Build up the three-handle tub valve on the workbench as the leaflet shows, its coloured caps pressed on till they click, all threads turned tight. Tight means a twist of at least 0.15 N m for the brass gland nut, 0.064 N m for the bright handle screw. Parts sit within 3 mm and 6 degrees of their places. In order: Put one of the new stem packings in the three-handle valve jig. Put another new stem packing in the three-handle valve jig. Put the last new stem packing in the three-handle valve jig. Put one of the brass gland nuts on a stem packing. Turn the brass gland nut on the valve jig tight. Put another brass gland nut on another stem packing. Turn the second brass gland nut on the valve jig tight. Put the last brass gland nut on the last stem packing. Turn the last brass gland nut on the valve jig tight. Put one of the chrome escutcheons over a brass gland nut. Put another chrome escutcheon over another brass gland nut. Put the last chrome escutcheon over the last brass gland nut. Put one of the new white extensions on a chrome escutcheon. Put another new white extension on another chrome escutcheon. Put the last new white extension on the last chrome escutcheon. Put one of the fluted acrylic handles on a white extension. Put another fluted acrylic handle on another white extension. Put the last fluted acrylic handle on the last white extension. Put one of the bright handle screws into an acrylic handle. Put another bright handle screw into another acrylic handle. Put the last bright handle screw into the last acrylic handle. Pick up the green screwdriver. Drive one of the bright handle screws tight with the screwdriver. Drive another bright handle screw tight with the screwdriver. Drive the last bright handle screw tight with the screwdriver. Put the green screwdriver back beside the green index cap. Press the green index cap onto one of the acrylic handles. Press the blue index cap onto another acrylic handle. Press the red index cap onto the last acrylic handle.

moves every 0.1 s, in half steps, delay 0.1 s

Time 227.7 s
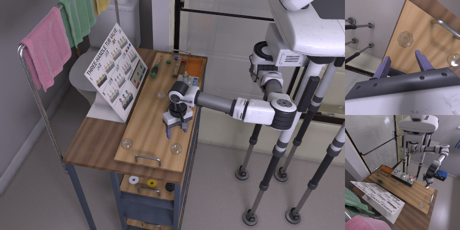C546 R507753460500600500413500451066e593694437

R498530465
R499522486
hold
R500502500
hold
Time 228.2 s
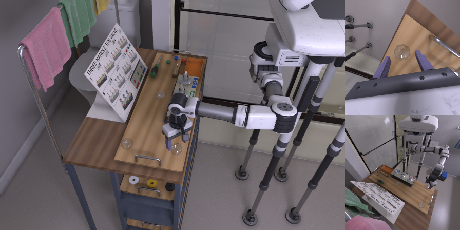C546 R507759453500600500415500447066e595698436

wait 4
R500508502
R499518504
R499534506
R499542504
R500540502
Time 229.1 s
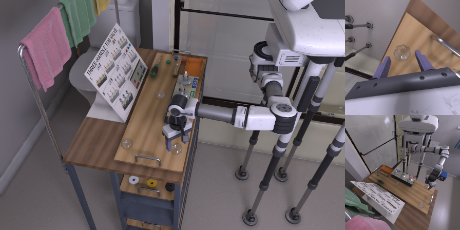C546 R507762454500600500415500447066e595699436

R500528500
R500514500
R500508500
hold
hold
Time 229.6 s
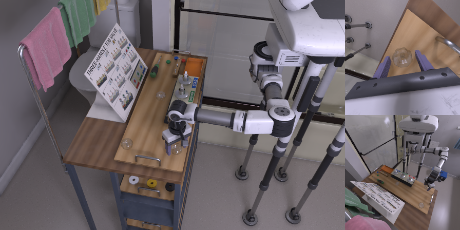C546 R507768454500600500415500447066e594702435

R500500500500502500494
hold
hold
R500500500500500500494
hold
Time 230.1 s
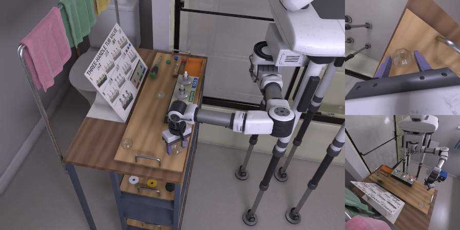C546 R507769454500600500415500447060e594702435

R500500500500500500494
hold
R500500500500500500494
hold
hold
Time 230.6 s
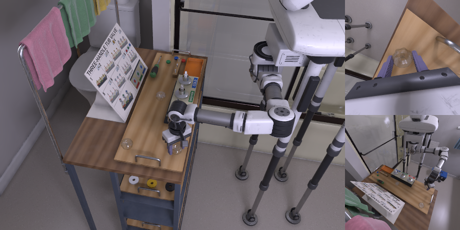C546 R507769454500600500415500447050e594702435

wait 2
R500486502
R499470504
R501454518498508500500
R501448537500516500500
R501442561500528500500
R504440580500536498500e480478507
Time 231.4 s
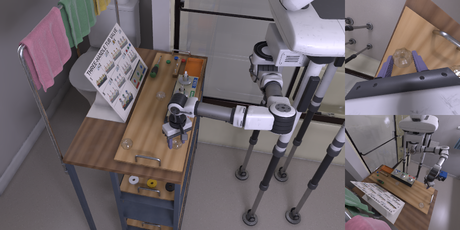C546 R507761458500600499412499452050e594698436

R504440590500542498500
R504440590500542500500
R502440590500540500500
R502442590502540500500
R503448584502540498500
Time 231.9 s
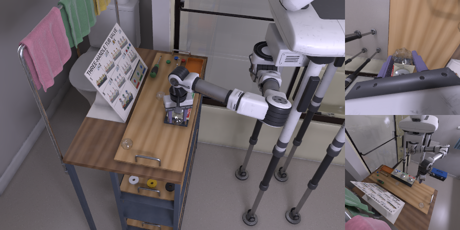C546 R508746479500600499401500484050e587691438

R504454578500538498500
R502464576500536500500
R503476574500530500500e457492514
R502496555502520500500
R500512533
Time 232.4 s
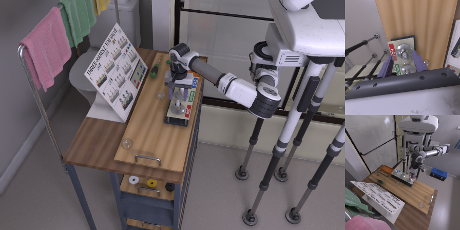C546 R508735500500600499401500516050e577686443

R500512512
R500506502500500500500
hold
R500500500
hold
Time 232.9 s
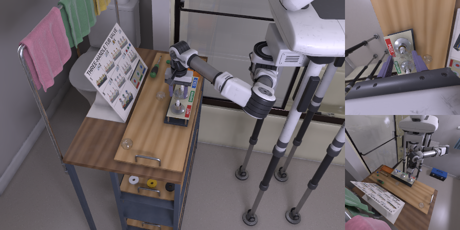C546 R508737504500600500402500520050e574687443

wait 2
R500508500
R500516500
R500520500
R500520500
R500520502
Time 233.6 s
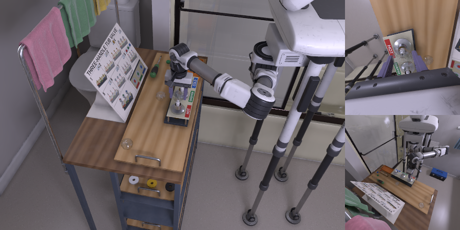C546 R508740504500600500402500520050e574688443

R500520502
hold
hold
hold
R500502500500500500514
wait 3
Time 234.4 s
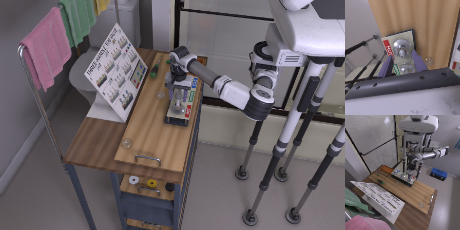C546 R508743504500600500402500520050e574689443

hold
hold
R500494498
R500482498
R498462498
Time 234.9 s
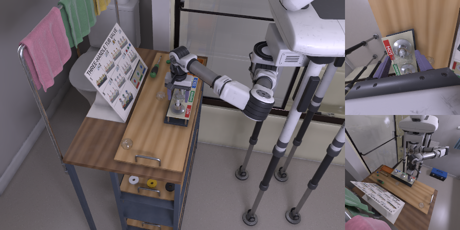C546 R509742504500600500402500520064e574689443

R493440495500502500500
R473448479500508500500
R449482458500518500500
R429516442500526498500
R424532437500528498500
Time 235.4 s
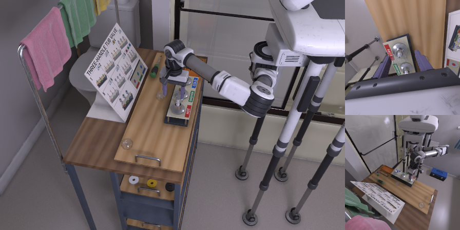C546 R501734498500600500404500528064e573686444

R426536440500530500500
R426538438500530502500
R422540437500530502500e460540507
R420542435500530502500
R420542437500530500500
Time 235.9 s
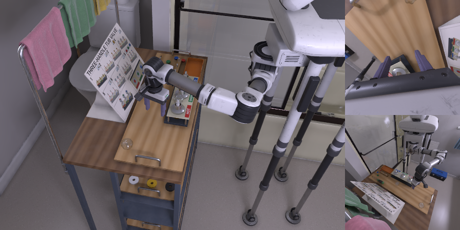C546 R482742482501600500414500552064e564695445

R422542435498530500500
R422540437500530502500
R420540437500530502500
R427540442500528502500
R440538452498524502500
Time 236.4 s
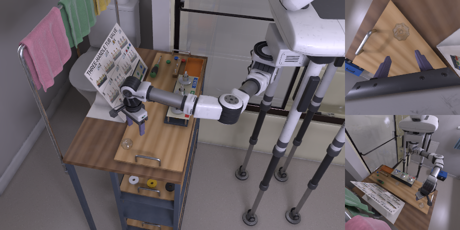C546 R462752466501600500431501572064e551702451

R457534466498518502500
R475528479
R488520490
hold
hold
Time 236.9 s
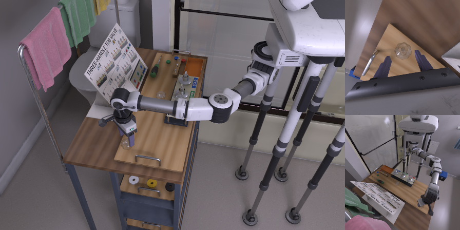C546 R455759460501600499439501579064e544707456

hold
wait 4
R498508502500498500500
R498518502
R498532502500498502500
R498538500500498502500
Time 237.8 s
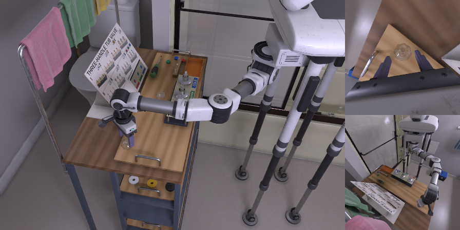C546 R454761460500600499438501578064e544707456

R498534500
R498524500
R500514500
R500506500
R500502500
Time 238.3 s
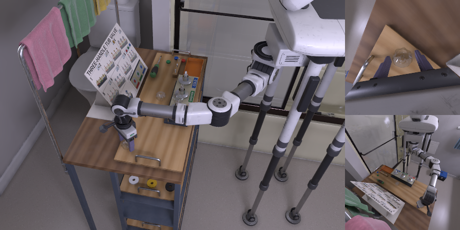C546 R454768460499600499437500578064e544711455

R500502500500500500494
hold
hold
hold
R500498500500500500494
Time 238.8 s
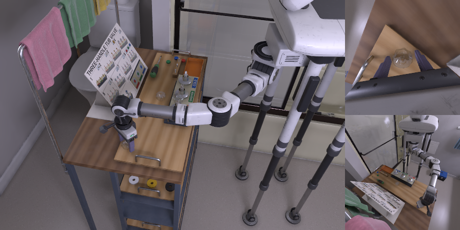C546 R454768460499600499437500578060e544711455

R500498500500500500494
R500500500500500500494
R500500500500500500494
hold
hold
R500500500500500500494
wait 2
R500492500
